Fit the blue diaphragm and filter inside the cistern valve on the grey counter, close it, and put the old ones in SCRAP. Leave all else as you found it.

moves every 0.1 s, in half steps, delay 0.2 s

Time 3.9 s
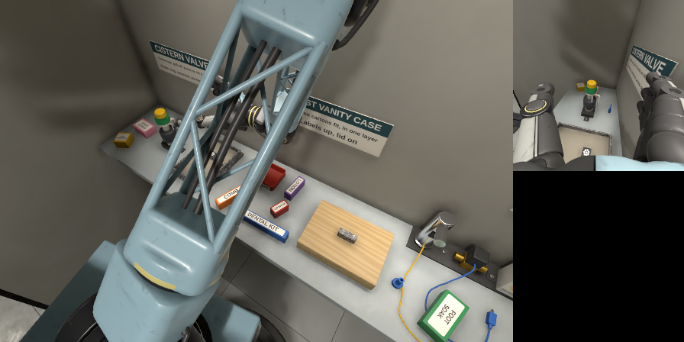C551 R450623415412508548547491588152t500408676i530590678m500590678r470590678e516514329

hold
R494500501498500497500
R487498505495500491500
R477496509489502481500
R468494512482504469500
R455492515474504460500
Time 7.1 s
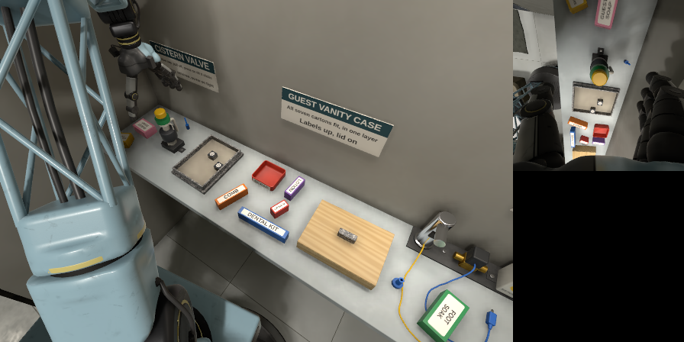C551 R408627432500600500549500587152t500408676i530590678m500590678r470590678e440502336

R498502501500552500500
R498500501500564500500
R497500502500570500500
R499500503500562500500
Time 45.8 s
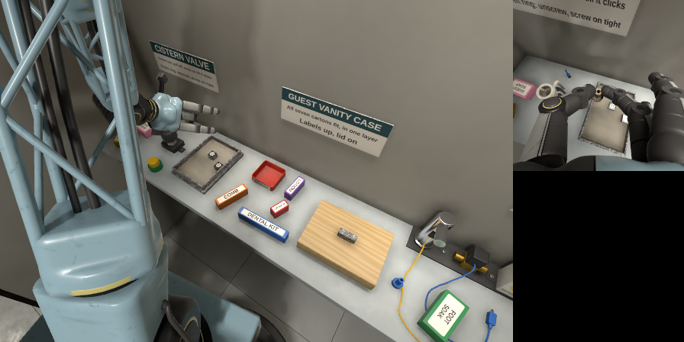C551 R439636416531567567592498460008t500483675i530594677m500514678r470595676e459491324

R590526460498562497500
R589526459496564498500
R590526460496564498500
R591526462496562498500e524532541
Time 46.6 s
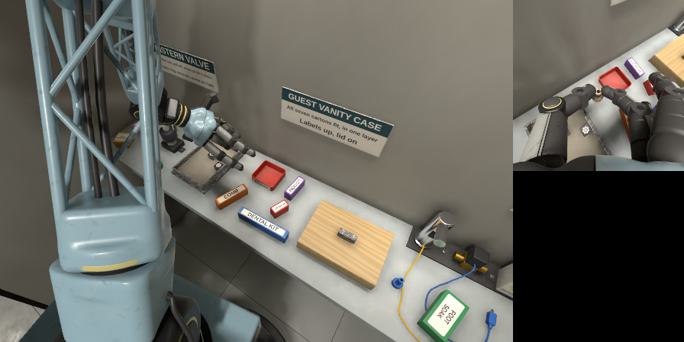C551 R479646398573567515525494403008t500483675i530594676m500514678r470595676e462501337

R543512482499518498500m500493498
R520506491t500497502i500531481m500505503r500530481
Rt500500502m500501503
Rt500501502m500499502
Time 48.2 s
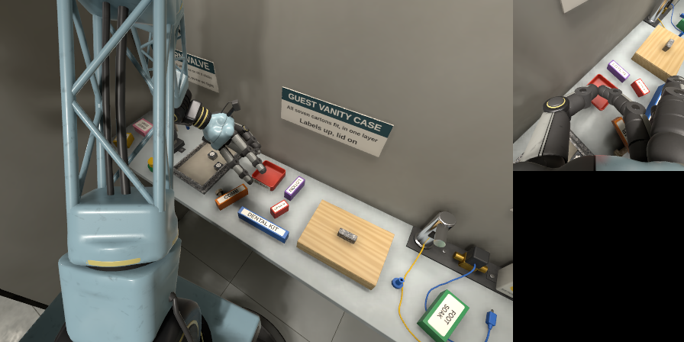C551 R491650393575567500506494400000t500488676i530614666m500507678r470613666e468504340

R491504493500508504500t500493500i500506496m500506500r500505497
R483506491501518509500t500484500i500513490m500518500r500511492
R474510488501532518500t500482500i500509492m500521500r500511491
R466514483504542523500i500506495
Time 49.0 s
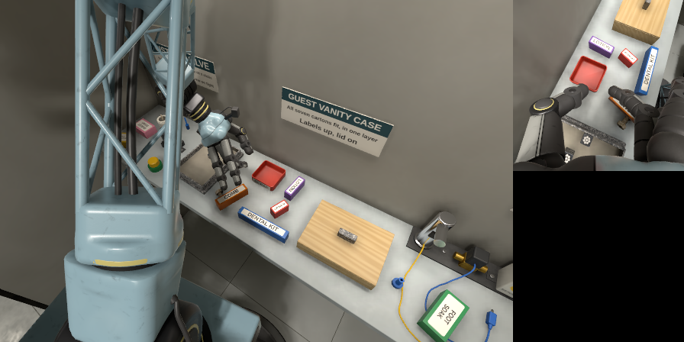C551 R481654387557580479471496404036t500470676i530623659m500529678r470621660e472505340

R450524467517554525500r500503497
R451526469519554524500
R453530467520552523500
R457532470520546518500r500503497
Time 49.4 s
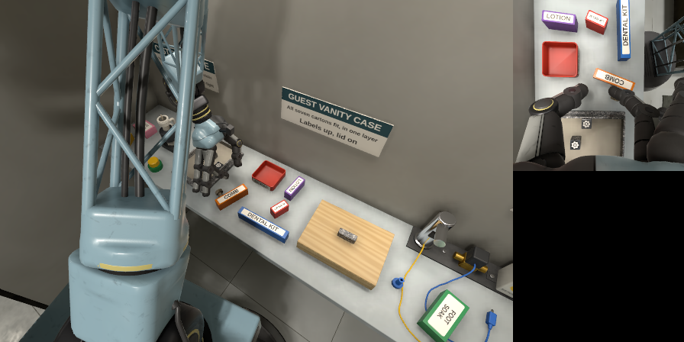C551 R470659380531591472436498423036t500469676i530624657m500528678r470621660e478504338

R465536476515536514500
R476536484511524510500
R488534491r500503497
R495526496
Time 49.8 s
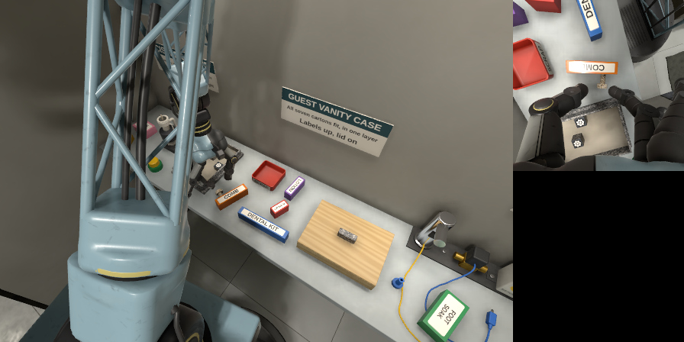C551 R461667375513597477416499446036t500469676i530625657m500528678r470620662e480502335

R499514498501502502500r500503497
Rr500506494
R502498499500500500500
hold
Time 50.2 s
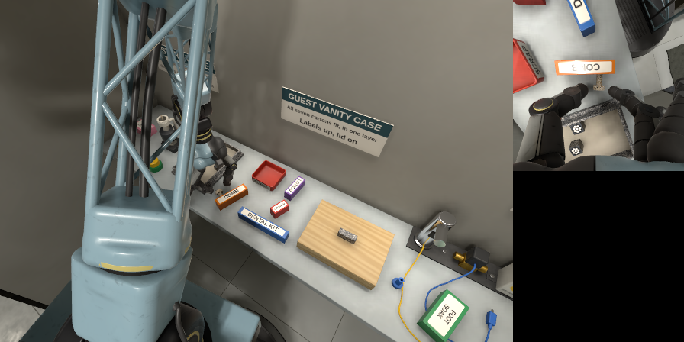C551 R460672374511597478414498449036t500469676i530625657m500528678r470618663e480504338

hold
R497512502
R493524504
R493532504500498500500
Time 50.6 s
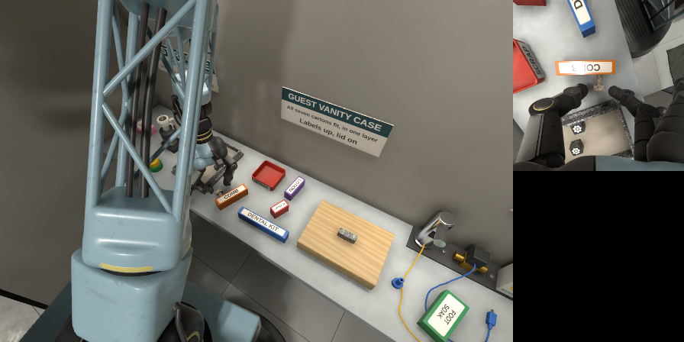C551 R460672374511597478414498449036t500469676i530625657m500528678r470619662e481504337

R498532501
R502520499
R500508500
hold
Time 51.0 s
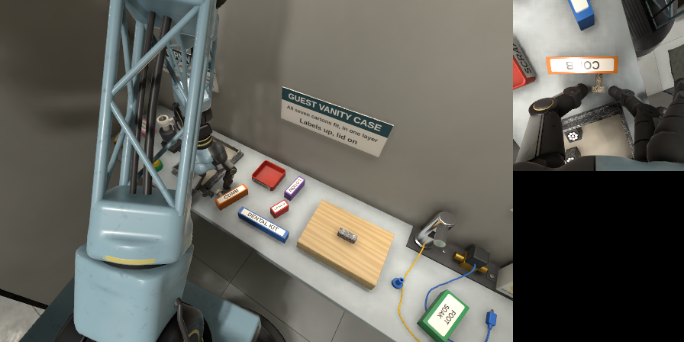C551 R459678374511597478414498448036t500469676i530625657m500528678r470619662e480508342

hold
hold
R501500497
R500502496502502499500
R501504497
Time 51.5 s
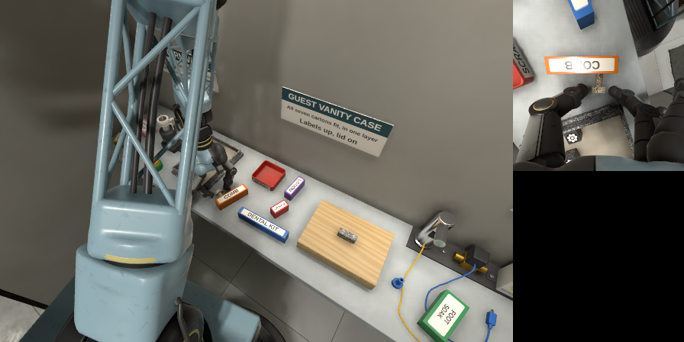C551 R459679374511597478414498448036t500469676i530625657m500528678r470619662e480509343

R500504500
R500506500
R500500500
hold
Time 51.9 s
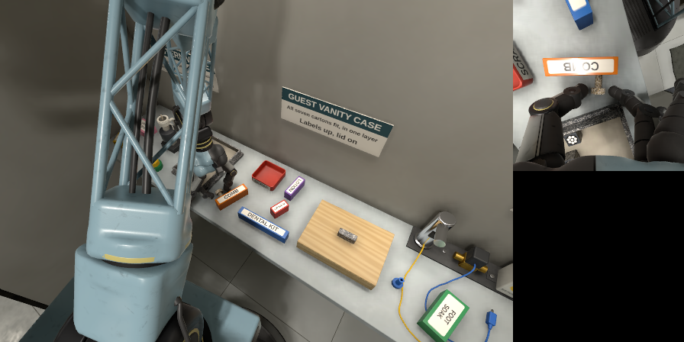C551 R459679374511597479414499449035t500470676i530625657m500528678r470619662e479509343

hold
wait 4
Rt500504500m500496500
Rt500505500m500495500
Rt500505500m500495500
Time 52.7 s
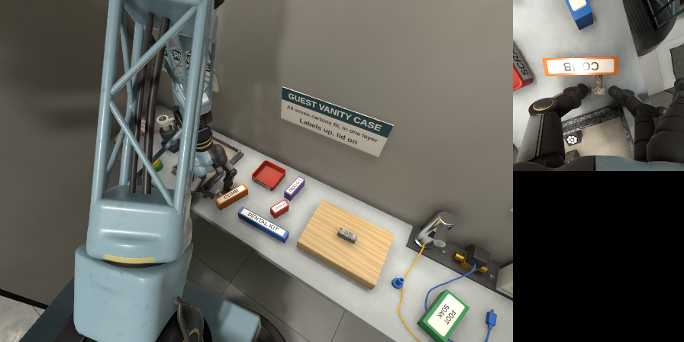C551 R459679374511597479414499449035t500469676i530625657m500528678r470619662e479509343

Rt500505500m500495500
Rt500505500m500495500
Rt500505500m500495500
Rt500501499m500498499
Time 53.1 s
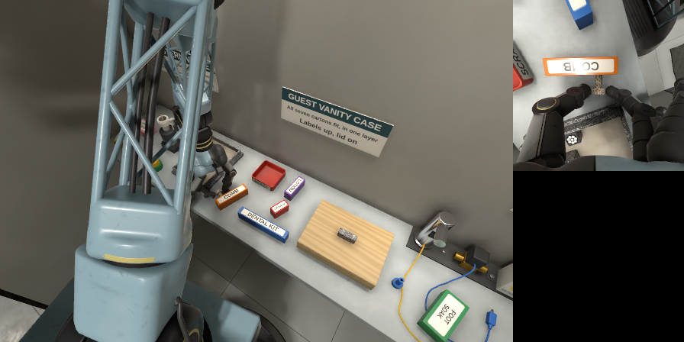C551 R459679374511597479414499449024t500475676i530625657m500522678r470619662e479509343

Rt500504498i500497503m500493497r500504497
Rt500507497i500494505m500488495r500499500
Rt500508497i500493506m500487495r500495504
Rt500508497i500492506r500492506
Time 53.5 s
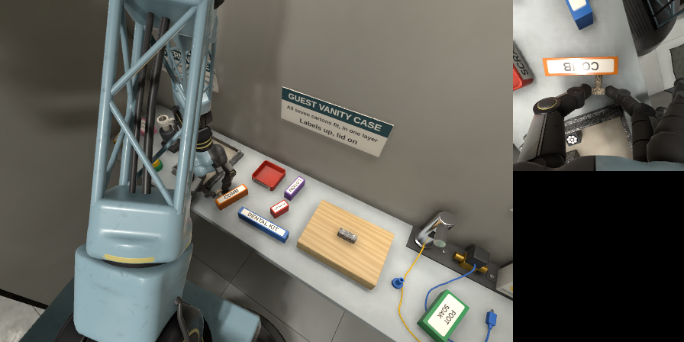C551 R459679374511597479414499449022t500476676i530623658m500521678r470620661e479509343

Ri500492506m500488496r500492506
Ri500492506r500492505
Ri500492505r500492505
R500498500i500492505r500492505
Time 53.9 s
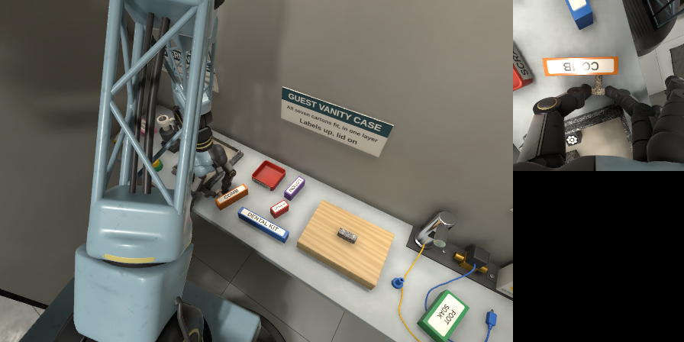C551 R459679374511597479414499449021t500476675i530614665m500520677r470612667e479509343

R500488500i500492505r500492505
R500474500i500492505r500493504
R500460500i500492504
R504452500i500492504
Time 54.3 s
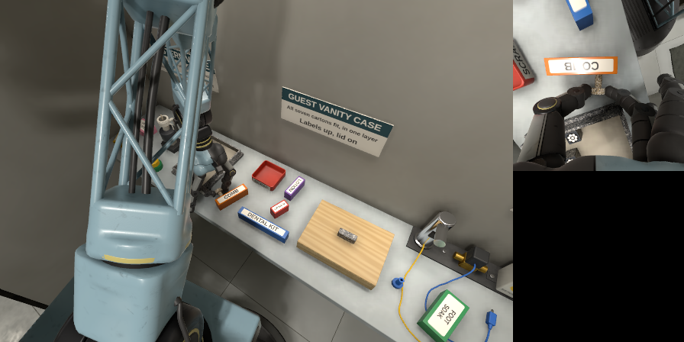C551 R459678374511597479414499449021t500476675i530605671m500520677r470602673e479508343

R516452504498494501500
R531456509498484501500i500496502r500498501
R550468517498470501500
R562476522498458504500
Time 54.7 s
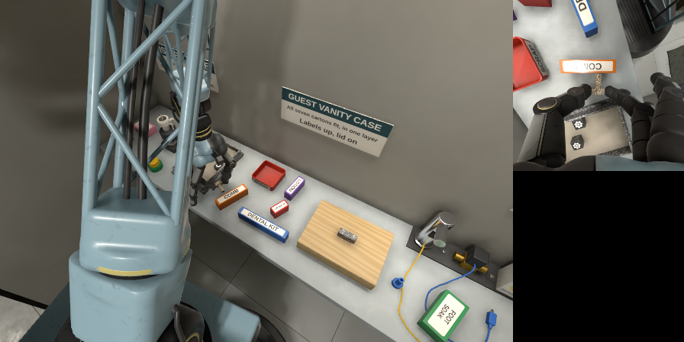C551 R461668375512597479416498446021t500476675i530596676m500520677r470599675e481503336

R568484525497448502500
R570490524497442502500
R570494524497440502500
R572494523496440500500
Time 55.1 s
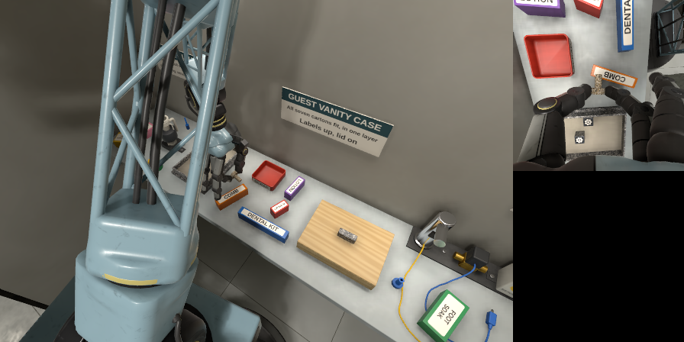C551 R474663380516597482439495421021t500476675i530595676m500520677r470598675e488501331

R570496524497440499500
R568502525497442499500
R567510523497446499500
R563518521497452499500
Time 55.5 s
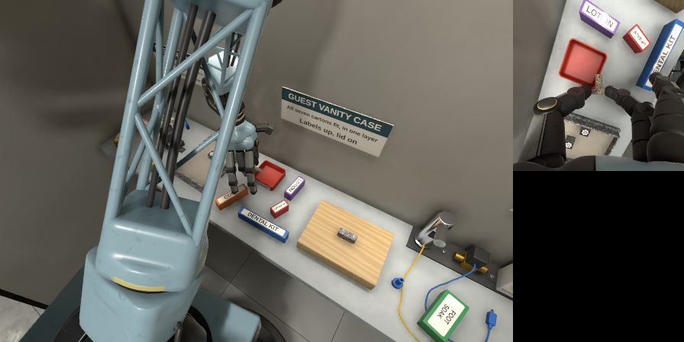C551 R490662385522597487480492402021t500476675i530595676m500520677r470598675e497502328

R543526514497466499500
R523528507499480498500
R508518502
R500504500502496499500
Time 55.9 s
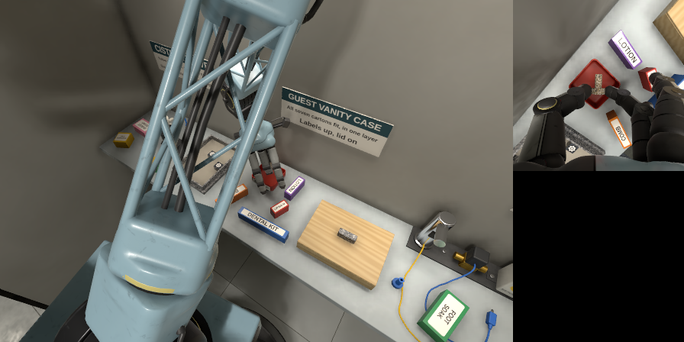C551 R501667389524597492511489401021t500476675i530595676m500520677r470598675e505506328

hold
R500500500
R500502500500502500500
R496510500502508499500
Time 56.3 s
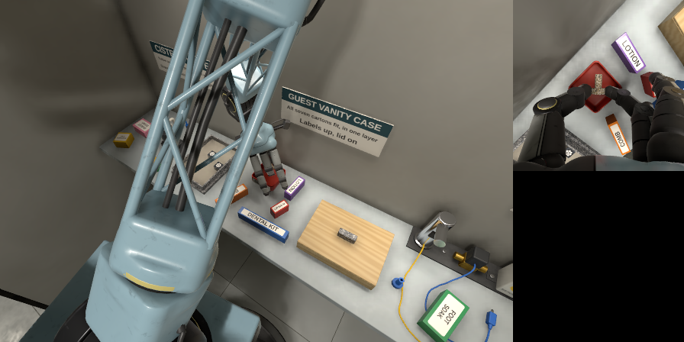C551 R502668389525597493514489402021t500476675i530595676m500520677r470598675e506507329

R492518502504514500500
R492524502505514501500
R494526501505512501500
R496526500503508501500
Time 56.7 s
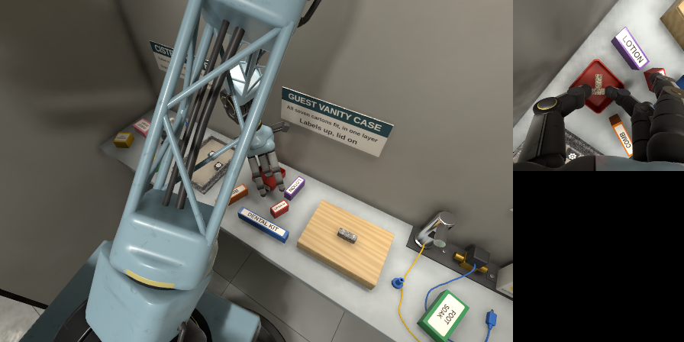C551 R501671390525597493507491401021t500476675i530595676m500520677r470598675e505508331

R498522501
R500514500
hold
hold
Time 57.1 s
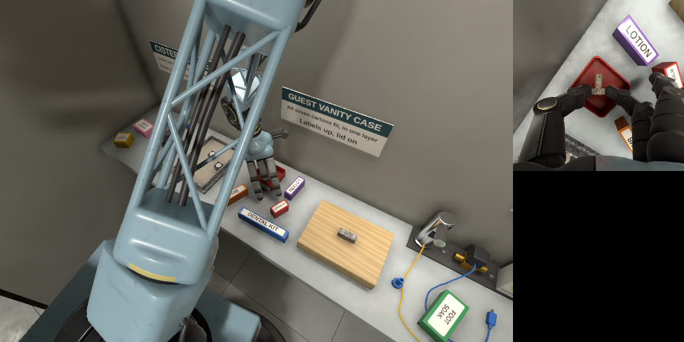C551 R500676390524597494503493400021t500476675i530595676m500520677r470598675e505511334

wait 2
R500502500
R500504500
R500506500
R500506500
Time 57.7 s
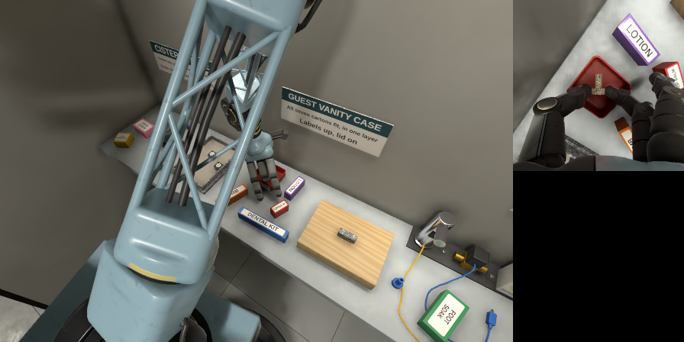C551 R500676390524597494503493400021t500476675i530595676m500520677r470598675e505512335

R500506500
R500506500
R502506499
R502504499
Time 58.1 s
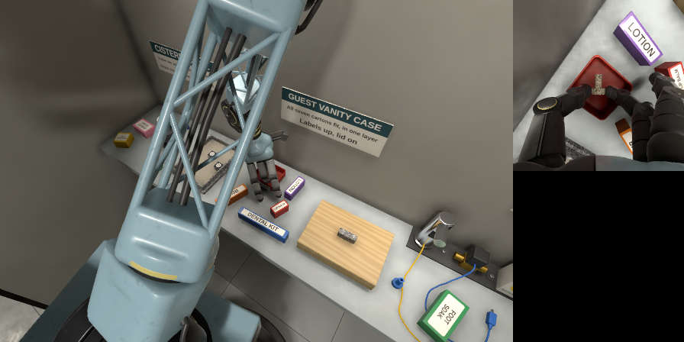C551 R500678390524597494503493400021t500476675i530595676m500520677r470598675e505513336

R500500500
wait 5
R502500499t500505498m500491497
Rt500502499m500497499
Rt500499500m500501500
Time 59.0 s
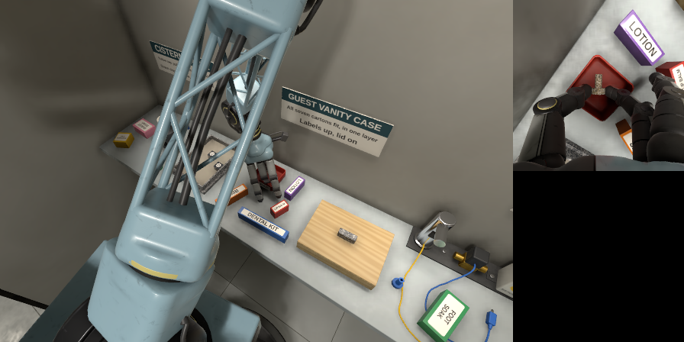C551 R500678390524597494503493400020t500477675i530595676m500520677r470598675e505513336

hold
Rt500499500m500501500
Rt500499500m500501500
Rt500498500m500501500
